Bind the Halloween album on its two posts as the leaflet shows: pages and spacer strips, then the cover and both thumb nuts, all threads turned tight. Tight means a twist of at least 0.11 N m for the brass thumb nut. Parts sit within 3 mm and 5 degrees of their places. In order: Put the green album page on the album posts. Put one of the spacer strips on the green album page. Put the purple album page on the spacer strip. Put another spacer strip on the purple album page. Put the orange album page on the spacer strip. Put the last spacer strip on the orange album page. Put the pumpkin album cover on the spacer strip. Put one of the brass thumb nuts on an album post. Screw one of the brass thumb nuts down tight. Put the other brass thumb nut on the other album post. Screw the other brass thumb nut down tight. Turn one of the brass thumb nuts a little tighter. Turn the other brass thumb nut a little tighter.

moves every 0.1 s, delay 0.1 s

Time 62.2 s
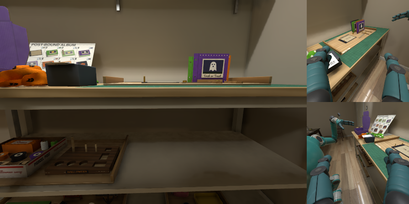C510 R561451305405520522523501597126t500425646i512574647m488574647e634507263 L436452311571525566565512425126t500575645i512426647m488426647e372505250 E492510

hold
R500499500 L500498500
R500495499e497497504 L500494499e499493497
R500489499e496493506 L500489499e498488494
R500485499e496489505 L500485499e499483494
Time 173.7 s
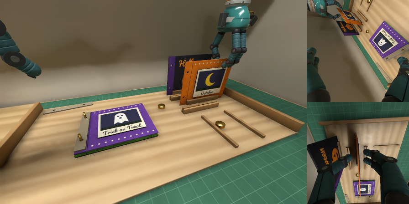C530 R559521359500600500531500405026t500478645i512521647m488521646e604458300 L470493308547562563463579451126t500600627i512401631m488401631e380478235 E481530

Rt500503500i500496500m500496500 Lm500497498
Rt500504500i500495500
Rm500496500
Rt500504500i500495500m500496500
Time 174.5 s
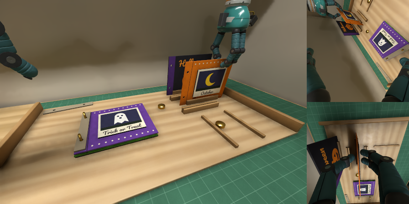C530 R559521359500600500531500405011t500485645i512512647m488514646e604458300 L470493308547562563463579451126t500601626i512400630m488397628e380478235 E481530

Rt500504500i500495500m500496500
Rt500504501i500495500m500495500
Ri500495500m500495500
Rt500504500m500495500
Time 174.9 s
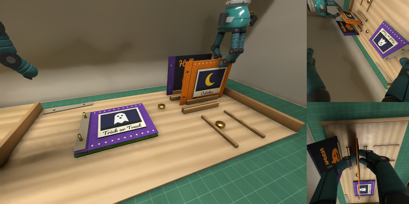C530 R559521359500600500531500405002t500489646i512507647m488509646e604458300 L470493308547562563463579451126t500601626i512400630m488397628e380478235 E481530

Rt500501499i500498499m500499500
Rt500511495i500491496m500494497
Rt500520489i500484491m500486493
Rt500526484i500479488m500482490
R500499500
R500494500i500479488m500482490
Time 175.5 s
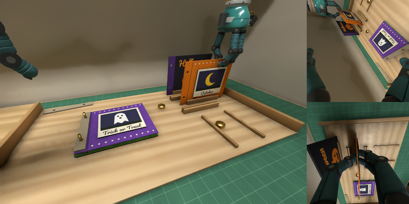C530 R559521359500600500531500405000t500492645i512505646m488505646e604458300 L470493308547562563463579451126t500601626i512400630m488397628e380478235 E481530

R499488499500501501500t500524486
R494481496498503501500
R487476492496506502500
R475478484493511505500
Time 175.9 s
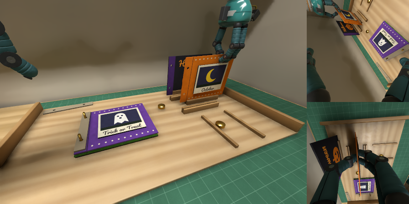C530 R557515358499600498528498404000t500492644i512505646m488506646e603455300 L470493308547562563463579451126t500601626i512400630m488397628e380478235 E481530

R465483477489515506500
R460485473486517506500
R459484473485518506500
R460485473485518505500
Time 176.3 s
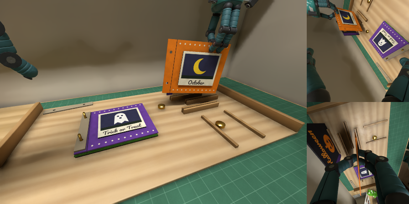C530 R541507347488598483506483402000t500492644i512505646m488506646e598455303 L470493308547562563463579451126t500601626i512400630m488397628e380478235 E481530

R460485473485517504500
R459485473484517503500e485498506
R460485474484516503500e485498506
R459485473483516502500
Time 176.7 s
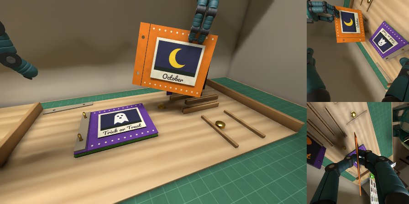C530 R523500335475591466483461409000t500492644i512505646m488505646e591454305 L470493308547562563463579451126t500601626i512400630m488397628e380478235 E481530

R460486473482516501500
R460486473482515501500
R461486474482514501500
R467488478484511500500
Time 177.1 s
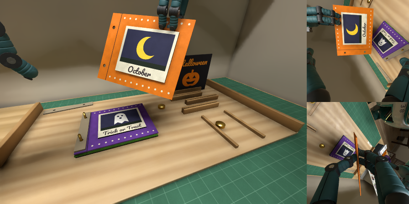C530 R505494323463579450465439429000t500492644i512505646m488505646e584456308 L470493308547562563463579451126t500601626i512400630m488397628e380478235 E481530

R475490483488509499500
R486495491493505500500
R496499497
hold
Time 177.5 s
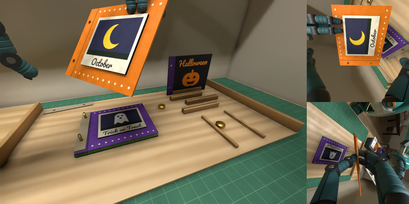C530 R495490317458571443458429443000t500492644i512505646m488505646e581457309 L470493308547562563463579451126t500601626i512400630m488397628e380478235 E481530

hold
L507512507500498499500t500496504i500505503m500505503
L514523514500497499500t500496505i500506504m500506504
L515525516499497499500t500496505i500505503m500506504
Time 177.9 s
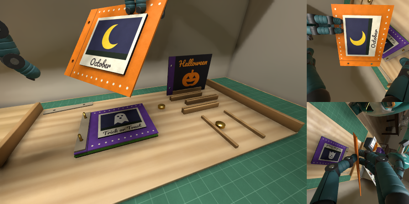C530 R495490317458571443458429443000t500492644i512505646m488505646e581457309 L472497310547561564465579450126t500599628i512402632m488400630e383482238 E481530

L512519515t500499501i500501501m500501501
L509514512500499500500t500495503i500504503m500505503
L507511510t500498501i500501500m500502501
L504506506
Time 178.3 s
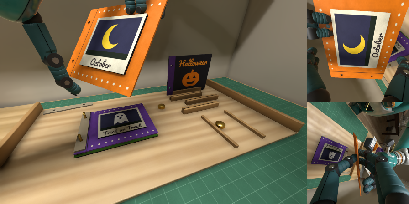C530 R495490317458571443458429443000t500492644i512505646m488505646e581457309 L477505316545562565466579449126t500595632i512406634m488405634e388487242 E481530

hold
hold
hold
Lt500496504i500506504m500505503
hold
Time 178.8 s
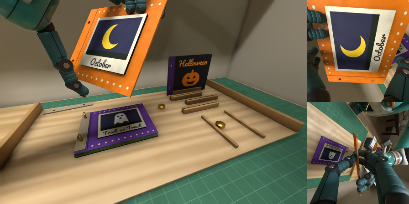C530 R495490317458571443458429443000t500492644i512505646m488505646e581457309 L477506317545561565466579449126t500595632i512407634m488406634e388487243 E481530

Lt500495504
Lt500493505i500505503m500506504
Lt500493505i500504503
Lt500494504m500505504
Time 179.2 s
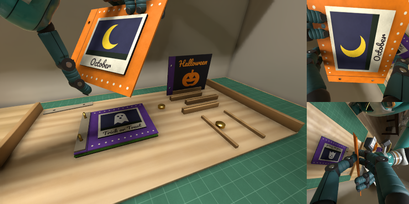C530 R495490317458571443458429443000t500492644i512505646m488505646e581457309 L477506317545561565466579449126t500588638i512413638m488412638e388487243 E481530

Lt500498501i500499500m500499500
Lt500491505i500505503m500506503
Lt500482508i500513506m500513506
Lt500475510i500519508m500519508
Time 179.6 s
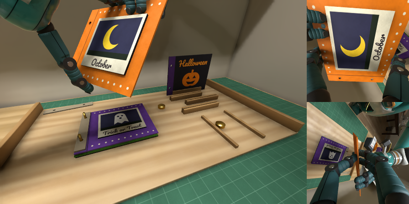C530 R495490317458571443458429443000t500492644i512505646m488505646e581457309 L477506317545561565466579449126t500585640i512414639m488414639e388487243 E481530

hold
Lt500475509i500520508m500520508
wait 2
R500500500500500500500t500512494i500488495m500491496
Rt500499500i500499500m500499500
Rt500499500i500501500m500501500
Rt500498500i500503500m500503500
Rt500497499i500504499m500504499
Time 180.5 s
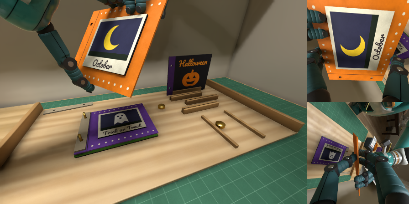C530 R495490317458571443458429443000t500490645i512507647m488507646e581457309 L477506317545561565466579449126t500584640i512415640m488415640e388487243 E481530

Rt500492500i500510499m500509500
Rt500488501i500513500m500512501
Rt500491501
Rm500506501
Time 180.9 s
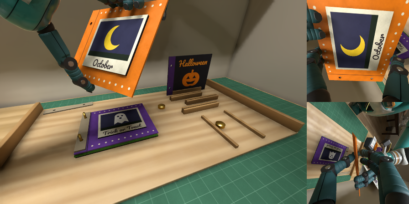C530 R495490317458571443458429443019t500480645i512517646m488516646e581457309 L477506317545561565466579449126t500584640i512415640m488415640e388487243 E481530

Rt500499500i500502500m500503500
R502497502
R505491507
R508485512
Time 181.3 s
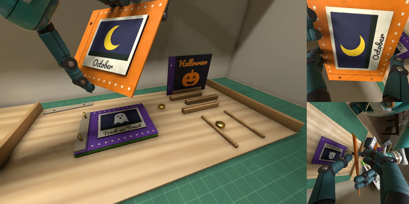C530 R496489318458571443458429443026t500478645i512521647m488520647e581456309 L477506317545561565466579449126t500584640i512415640m488415640e388487243 E481530

R511480516
R515486523503498500500 L501504501497498499500
R518500532507496500500 L502510502491495499500
R520513538509493501500 L503518504485491499500
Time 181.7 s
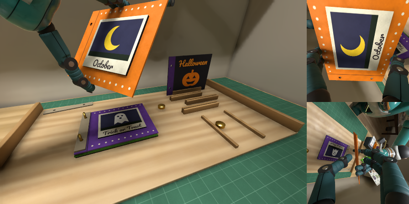C530 R502483326459572445459431440026t500478645i512521646m488521647e579454309 L478507317544563563468577445126t500584640i512415640m488415640e389488245 E481530

R522520540511491501500 L504524505480488499500
R524523539514490500500 L505527506478486499500
R526522538517488500500 L506528505478485500500t500477508i500521508m500520508
R529518535518485499500 L505528505479484501500
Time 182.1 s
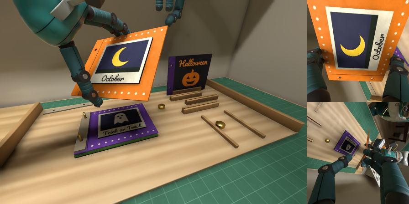C530 R513492344465581453469443424026t500478645i512521646m488521646e574455310 L479518319535580549482557420126t500584640i512415640m488415640e398488253 E481530

R532515531519482498500 L505528505479483502500
R534514528520481497500 L505528506480483503500
R534513527519481496500 L505528506481483504500
R533512527519479495500 L505529506482481505500
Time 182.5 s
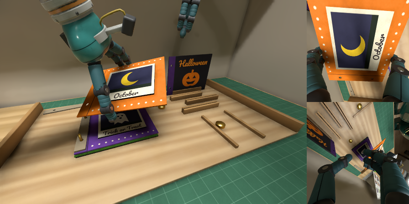C530 R527498357479593471491468406026t500478645i512521646m488521646e576454310 L481531321522593528504528404126t500584640i512415640m488415640e411489262 E481530

R532511526518479495500 L505528506483481507500
R533512527516479494500 L505526505484483507500
R532513529515481493500 L505521504488486506500
R526512530512484494500 L502514503492490504500
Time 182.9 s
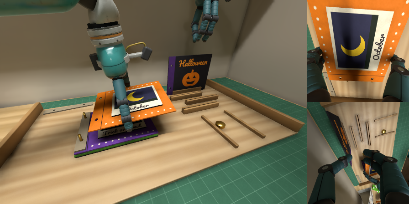C530 R543504370494599491520492402026t500478645i512521646m488521646e580454309 L483544323508599507529505404126t500584640i512415640m488415640e426490268 E481530

R517509529507490496500 L501505502497496502500
R508506522503496497500
R502503511
R500500503501500500500
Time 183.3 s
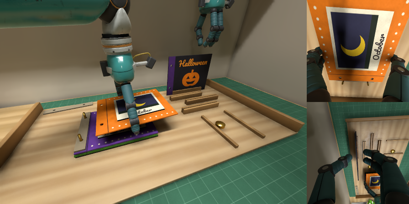C530 R549507380500600499532499405026t500478645i512521646m488521646e573456311 L483546324504600503534501406126t500584640i512415640m488415640e428490269 E481530

hold
hold
hold
hold
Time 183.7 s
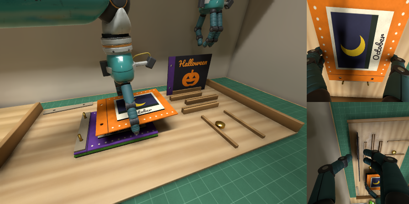C530 R549507381500600500532500405026t500478645i512521646m488521646e574456311 L483546324504600503534501406126t500584640i512415640m488415640e428490269 E481530

hold
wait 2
L490501496e490505496
L479501493e480507492
L475501491
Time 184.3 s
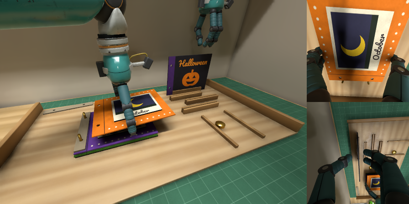C530 R550507381500600500532500405026t500478645i512521646m488521646e574456311 L479546322504600503534501406126t500584640i512415640m488415640e424491267 E481530

L477501492499500500500
L484504494
L491506496
hold
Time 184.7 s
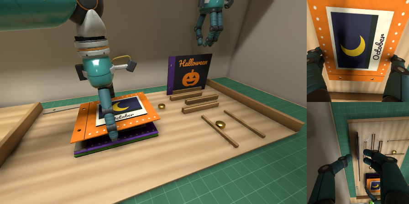C530 R550507381500600500532500405026t500478645i512521646m488521646e574455311 L472548319504600502534501406126t500584640i512415640m488415640e417492264 E481530

L499501500
hold
hold
L500502500500501499500
L500503501
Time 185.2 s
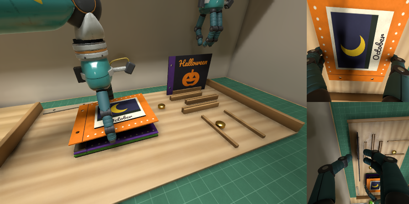C530 R550507381500600500532500405026t500478645i512521646m488521646e574455311 L471548319505600502534501406126t500584640i512415640m488415640e417493264 E481530

L500504501
L501504500
L500505500
L500505500
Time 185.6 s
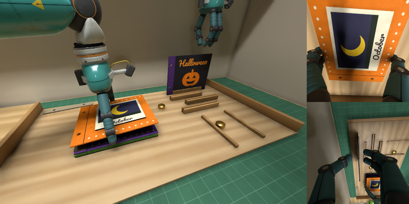C530 R550507381500600500532500405026t500478645i512521646m488521646e574455311 L471550319505600502533500406126t500584640i512415640m488415640e417493263 E481530

hold
hold
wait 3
L500503500499500501500
L500506500499500502500
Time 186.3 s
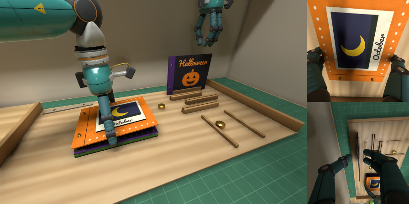C530 R549507381500600500532500405026t500478645i512521646m488521646e574455311 L471551319505600502534500406126t500584640i512415640m488415640e418494264 E481530

L500507500499500503500
L499507500500499503500
hold
L500501499500500500500
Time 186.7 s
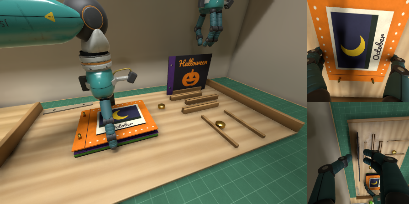C530 R550507381500600500532500405026t500478645i512521646m488521646e574455311 L471554319501600501534501406126t500584640i512415640m488415640e420494264 E481530

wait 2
Lt500483507i500516507m500514506
L500500500t500494503i500505503m500505503
Lt500501499i500499499m500499499
Lt500502498i500498498m500498498
Lt500503498i500497498m500497498
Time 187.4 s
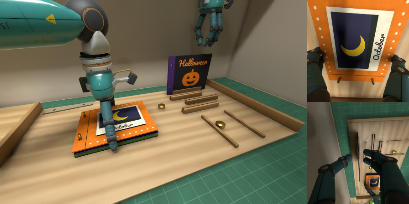C530 R550507381500600500532500405026t500478645i512521646m488521646e574455311 L471554319501600501534501406126t500586639i512414639m488414639e420494264 E481530

Lt500503498i500496497m500496497
Lt500507495i500494496m500495496
Li500496497m500496497
Li500497498m500497498
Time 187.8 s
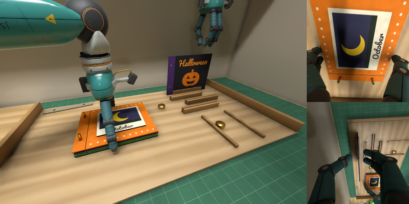C530 R550507381500600500532500405026t500478645i512521646m488521646e574455311 L471554319501600501534501406126t500591635i512409635m488409635e420494264 E481530

hold
L500498500
L500486500
L500472500
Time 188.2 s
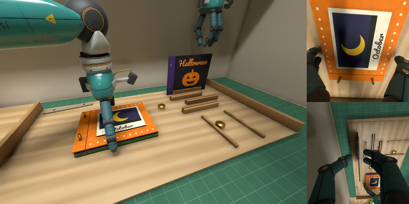C530 R550507381500600500532500405026t500478645i512521646m488521646e574456311 L471553319501600501534500406126t500594633i512407634m488407634e419493264 E481530

L500466500
L500468500
L500481500
L500494500
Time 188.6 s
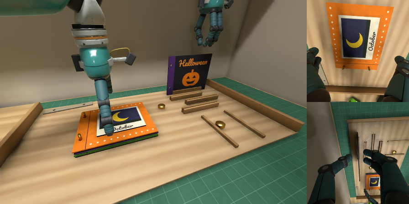C530 R550507381500600500532500405026t500478645i512521646m488521646e574455311 L471540319501600501534501406126t500594633i512407634m488407634e418487266 E481530

hold
hold
hold
Lt500498502i500502502m500502502
Lt500492506i500508506m500508506
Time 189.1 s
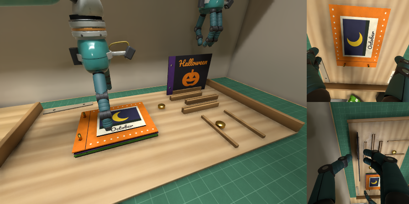C530 R550507381500600500532500405026t500478645i512521646m488521646e574455311 L471539319501600501534501406126t500593633i512407634m488407634e418487266 E481530

Lt500485510i500515510m500515510
Lt500484510i500516510m500516510
Li500512507m500512507
Lt500494504
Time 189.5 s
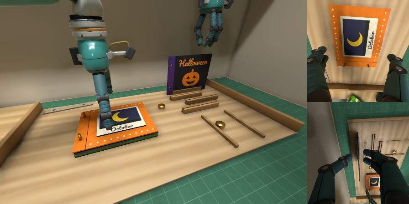C530 R550507381500600500532500405026t500478645i512521646m488521646e574455311 L471539319501600501534501406126t500577644i512423645m488423645e418487266 E481530

hold
hold
L496500503t500495500i500505500m500505500
L490501506t500488499i500513500m500513500
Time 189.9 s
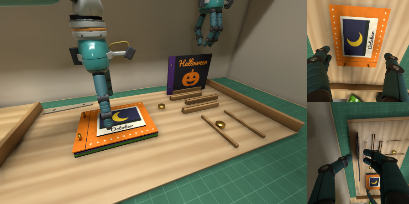C530 R550507381500600500532500405026t500478645i512521646m488521646e574455311 L471539320501600501534501406126t500574646i512427646m488427647e418487266 E481530

L485501509500499500500t500489499i500512500m500512500
L483501510t500490500i500512500m500512500
L482501511t500493500i500512500m500512500
L481502512500499500500t500494500i500512500m500512500
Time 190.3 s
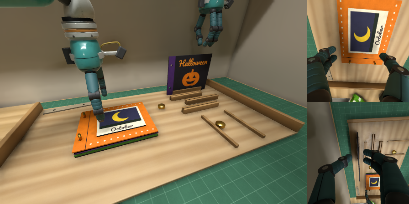C530 R550507381500600500532500405026t500478645i512521646m488521646e574455311 L463540324501600501535500406099t500560646i512443647m488444647e416486265 E481530

L482502511t500495500i500512500m500512500
L482501511500499501500t500494500i500512496m500512496
L482501511t500492500i500512491m500512491
L482502511t500491500i500513485m500513485
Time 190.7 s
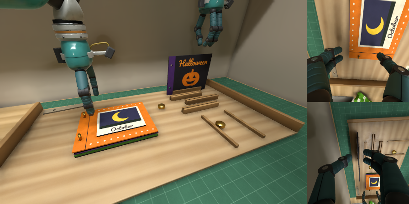C530 R550507381500600500532500405026t500478645i512521646m488521646e574455311 L455541329501600501536500407076t500553646i512460643m488460643e415484265 E481530

L481502511500499500500t500490497i500511488m500511488
L481501511t500490494i500510493m500510493
L482501511500499500500t500491490i500503497m500503497
L482501511t500487486i500505499m500504499
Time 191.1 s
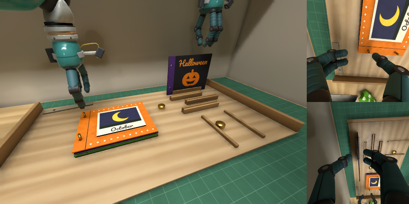C530 R550507381500600500532500405026t500478645i512521646m488521646e574455311 L447541334501600500537500407050t500540640i512472631m488472631e415483266 E481530

L482502512t500489490i500503500m500503500
L481502512500499501500t500491494
L482502511t500498501m500501500
L482501511t500502503i500504499m500504499
